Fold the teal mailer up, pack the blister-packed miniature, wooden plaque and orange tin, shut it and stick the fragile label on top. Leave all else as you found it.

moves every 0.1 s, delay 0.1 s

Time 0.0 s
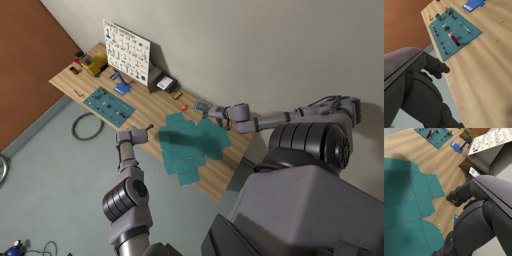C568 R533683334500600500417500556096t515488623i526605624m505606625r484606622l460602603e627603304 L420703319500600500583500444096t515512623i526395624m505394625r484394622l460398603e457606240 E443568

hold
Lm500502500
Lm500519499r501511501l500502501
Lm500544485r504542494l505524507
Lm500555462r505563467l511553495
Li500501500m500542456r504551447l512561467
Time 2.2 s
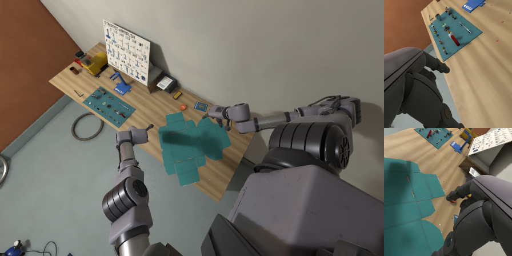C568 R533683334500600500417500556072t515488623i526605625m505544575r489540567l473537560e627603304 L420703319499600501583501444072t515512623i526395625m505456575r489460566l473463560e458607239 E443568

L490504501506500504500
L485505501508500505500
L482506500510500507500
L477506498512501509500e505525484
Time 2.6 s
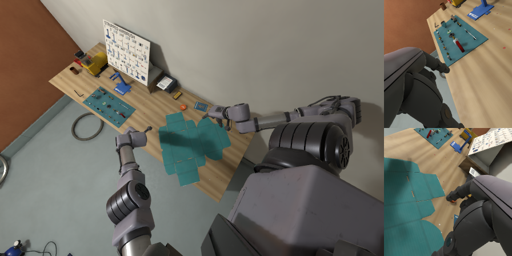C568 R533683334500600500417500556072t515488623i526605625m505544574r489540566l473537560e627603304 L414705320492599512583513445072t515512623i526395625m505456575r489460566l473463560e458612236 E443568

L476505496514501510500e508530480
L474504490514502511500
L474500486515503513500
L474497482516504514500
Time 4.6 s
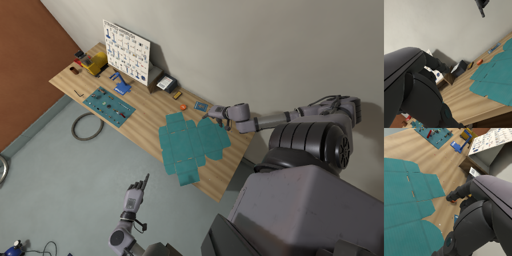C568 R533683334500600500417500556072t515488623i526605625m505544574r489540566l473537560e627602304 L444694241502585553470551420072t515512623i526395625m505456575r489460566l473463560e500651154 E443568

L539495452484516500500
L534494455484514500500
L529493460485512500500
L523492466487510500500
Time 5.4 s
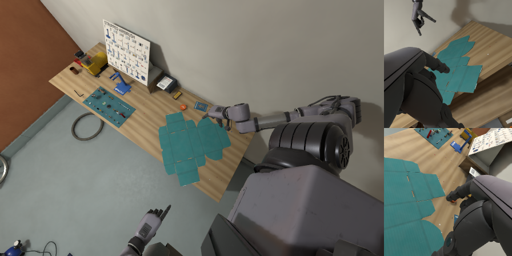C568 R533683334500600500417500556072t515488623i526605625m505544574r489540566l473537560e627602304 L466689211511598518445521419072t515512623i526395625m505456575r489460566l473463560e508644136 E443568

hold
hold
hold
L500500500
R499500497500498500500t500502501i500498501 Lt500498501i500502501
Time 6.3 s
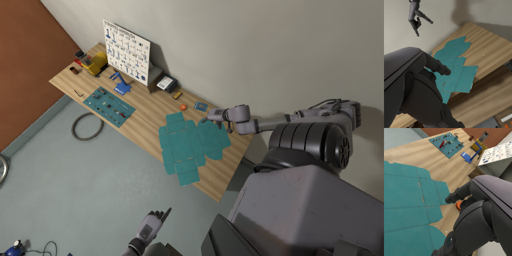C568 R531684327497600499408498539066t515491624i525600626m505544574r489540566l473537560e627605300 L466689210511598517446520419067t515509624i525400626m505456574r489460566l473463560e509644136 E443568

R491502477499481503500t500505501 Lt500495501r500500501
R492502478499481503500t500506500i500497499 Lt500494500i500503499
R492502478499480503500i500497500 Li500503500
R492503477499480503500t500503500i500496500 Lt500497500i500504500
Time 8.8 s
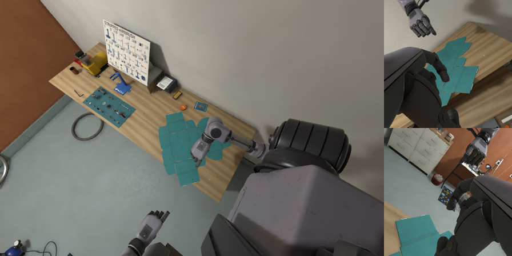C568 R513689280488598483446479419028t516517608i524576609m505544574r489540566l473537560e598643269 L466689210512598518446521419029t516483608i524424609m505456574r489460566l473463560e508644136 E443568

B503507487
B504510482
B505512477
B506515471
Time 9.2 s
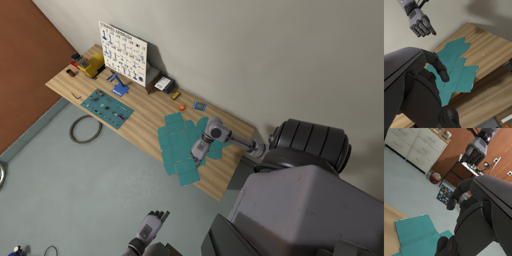C568 R510689275488598483444479420028t516517608i524576609m505544574r489540566l473537560e595643263 L462689206512598517444521420029t516483608i524424609m505456574r489460566l473463560e503644131 E443568

B507517466
B508520463
B510522459
B511524454
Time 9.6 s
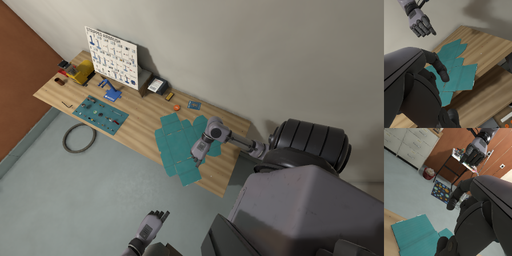C569 R512689278488598483444479420028t516517608i524576609m505544574r489540566l473537560e596644264 L464690209512598517444521420029t516483608i524424609m505456574r489460566l473463560e502644134 E443568

B512526450
B512528445
B514531441
B515533438
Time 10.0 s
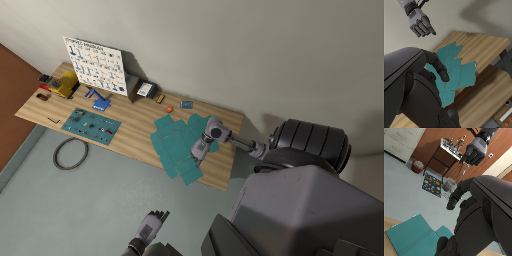C568 R510688278487598484441479422028t516517608i524576609m505544574r489540566l473537560e595642263 L459688211513598517441521422029t516483608i524424609m505456574r489460566l473463560e497643135 E443568

B516534435
B517536430
B517537428
B518539425
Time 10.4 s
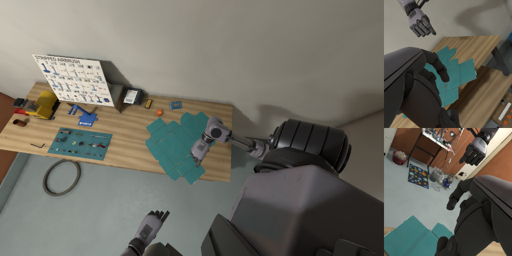C568 R507687279487598484440479423028t516517608i524576609m505544574r489540566l473537560e592641262 L456687212513598516440521423029t516483608i524424609m505456574r489460566l473463560e493642135 E443568

B519540422
B520541420
B520542418
B521543415
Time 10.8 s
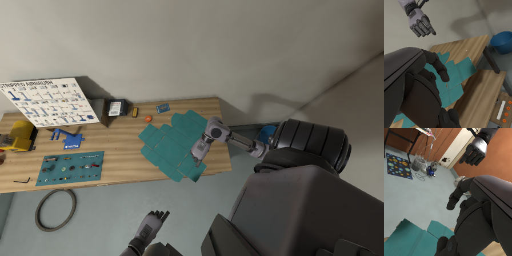C569 R512690278487598483442479421028t516517608i524576609m505544574r489540566l473537560e596645260 L462691210513598517442521421029t516483608i524424609m505456574r489460566l473463560e496645134 E443568

B522544414
B521544415
B521544414
B522545412
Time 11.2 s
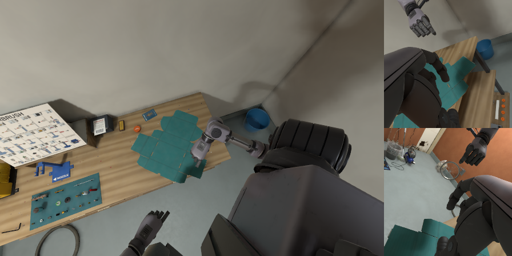C568 R511688277487598483441479422028t516517608i524576609m505544574r489540566l473537560e596642259 L461688210513598517441521422029t515483608i524424609m505456574r489460566l473463560e495643133 E443568

B523546410
L499499500 B522546410
B522545412
B522545413
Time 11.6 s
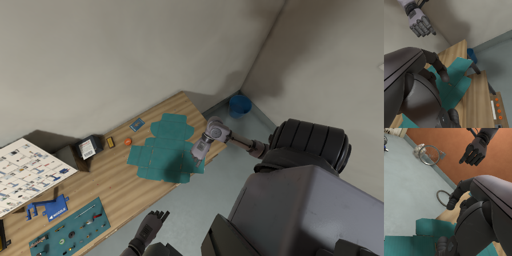C568 R511689279487598483441479422028t516517608i524576609m505544574r489540566l473537560e596644261 L461689212513598517441521422029t515483608i524424609m505456574r489460566l473463560e494644136 E443568

B522545412
B521544414
B521543415
B521542418
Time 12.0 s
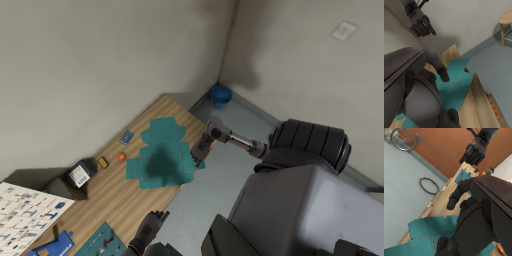C568 R510691276486598484438479424028t516517608i524576609m505544574r489540566l473537560e594645258 L457691211513598516438521424029t515483608i524424609m505456574r489460566l473463560e492646133 E443568

B520542420
B519540422
B518539424
B518538427
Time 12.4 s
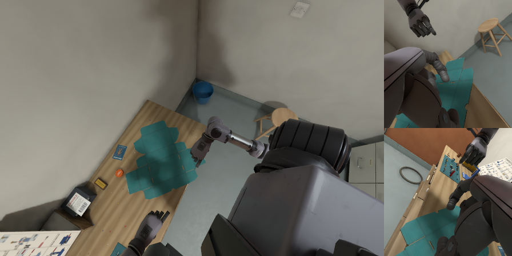C568 R508686279487598484439479424028t516517608i524576609m505544574r489540566l473537560e592641261 L455687214513598516439521424029t515483608i524424609m505456574r489460566l473463560e490641136 E443568

B517536430
B516534434
B515532437
B513530442
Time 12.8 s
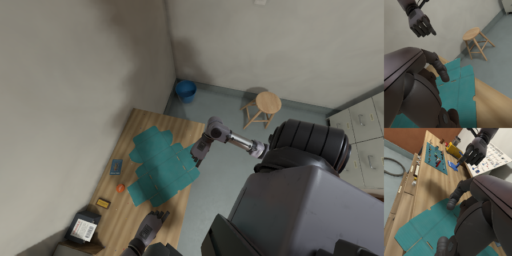C568 R509691282487598483442479421028t516517608i524576609m505544574r489540566l473537560e594646265 L459692214513598517442521421029t515483608i524424609m505456574r489460566l473463560e495646138 E443568

B512528446
B512527449
B511525452
B510523457
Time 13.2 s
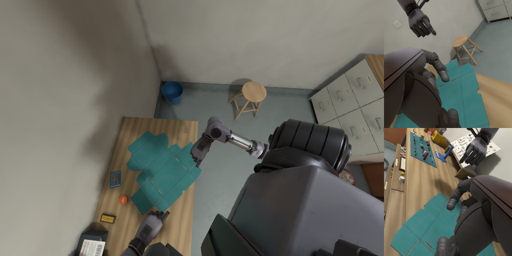C568 R511689279487598483442479421028t516517608i524576609m505544574r489540566l473537560e596644265 L461689212512598517442521421029t515483608i524424609m505456574r489460566l473463560e500644136 E443568

B509520462
B508517467
B506515471
B505512476
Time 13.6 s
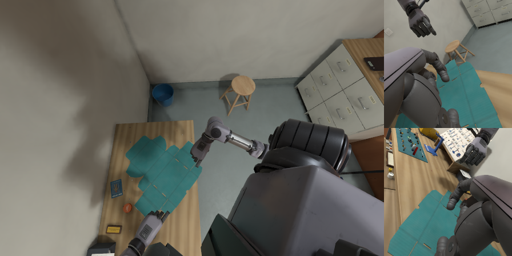C569 R510689278488598483444479420028t516517608i524576609m505544574r489540566l473537560e595643265 L462689209512598517444521420029t515483608i524424609m505456574r489460566l473463560e502644134 E443568

B504510481
B503507487
B502505491
hold
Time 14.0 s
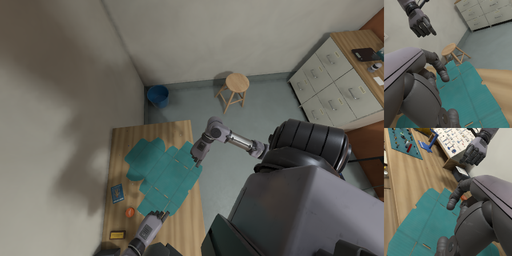C568 R510688281488598483445479419028t516517608i524576609m505544574r489540566l473537560e596642269 L463688211512598517445521419029t515483608i524424609m505456574r489460566l473463560e505643137 E443568

hold
hold
hold
hold
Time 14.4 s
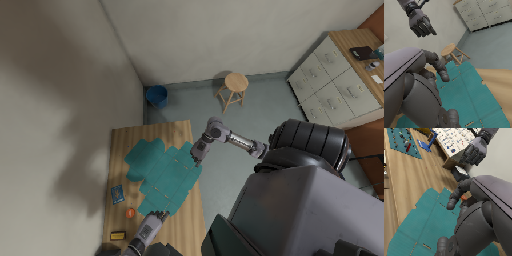C568 R510688281488598483446479419028t516517608i524576609m505544574r489540566l473537560e596642270 L464688211512598518446521419029t515483608i524424609m505456574r489460566l473463560e506643137 E443568

E506500
E526500
E558500
E592501
E620501
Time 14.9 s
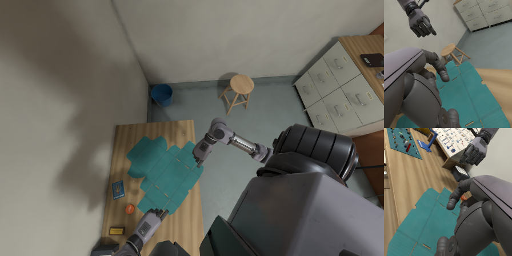C568 R513688280487598484441479422028t516517608i524576609m505544574r489540566l473537560e597642265 L462688213513598517441521422029t515483608i524424609m505456574r489460566l473463560e501643136 E455568

E635501
E638501
E625501
E600501
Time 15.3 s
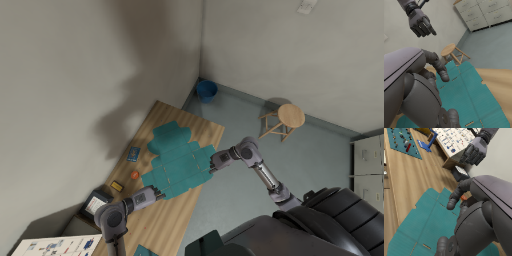C569 R529690268481598492411479459028t516517608i524576609m505544574r489540566l473537560e597644215 L453690233519598509411521459029t515483608i524424609m505456574r489460566l473463560e450644147 E487569

E564501
hold
hold
hold
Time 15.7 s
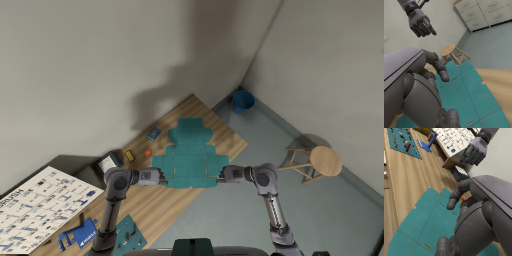C569 R542688255479598500402479498028t516517608i524576609m505544574r489540566l473537560e582643179 L458688253521598500402521498029t515483608i524424609m505456574r489460566l473463560e421643175 E500569

hold
hold
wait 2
R500503500e500503500 L500503500e500503500
R500510500e500510500 L500510500e500510500
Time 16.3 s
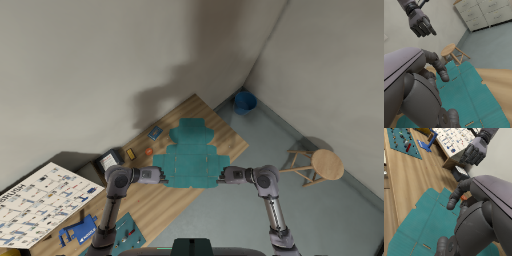C569 R542689254479598500402479500028t516517608i524576609m505544574r489540566l473537560e580643177 L458689254521598500402521500029t515483608i524424609m505456574r489460566l473463560e419644178 E500569

R500517500e500518500 L500517500e500518500
R500523500e499522500 L500523500e501522500
R500528500e497523500 L500528500e503523500
R500525500e498522500 L500526500e502522500
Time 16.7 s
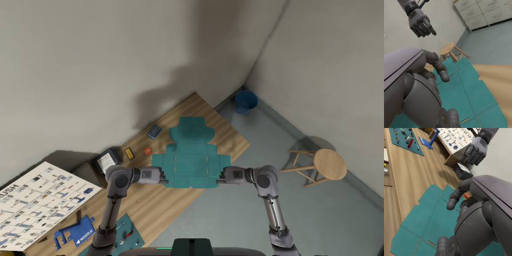C569 R542692253479598500402479500028t516517608i524576609m505544574r489540566l473537560e580643176 L459692253521598500402521500029t515483608i524424609m505456574r489460566l473463560e421644176 E500569

R500522500e499521500 L500522500e500521500
R500520500e500521500 L500519500e499520500
R500521500e500521500 L500520500e500521500
R500520500e500521500 L500520500e500521500
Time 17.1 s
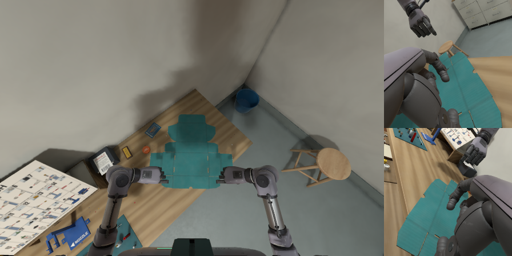C569 R542693252479598500402479500028t516517608i524576609m505544574r489540566l473537560e580646175 L458693252521598500402521500029t515483608i524424609m505456574r489460566l473463560e421647175 E500569

R500519500e501521500 L500520500e499521500
R500515500e503520500 L500516500e496520500
R500508500e503513500 L500508500e496513500
hold
